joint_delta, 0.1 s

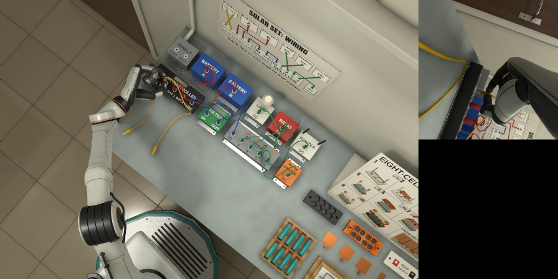R joints -59 45 87 91 -61 -108, 648 515 73, 81 -49 -33, 53 85 3, 0, tips 25 52 154, 26 77 157, 10 64 89, -14 61 80, -31 59 72. Torso joints 431. Base. Camera 441 90 1404, 12 11 -99, 72 -70 1

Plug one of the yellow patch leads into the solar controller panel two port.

R500506500494496510500t501506498i501495498m500500500r500500500l501500500 B500500500
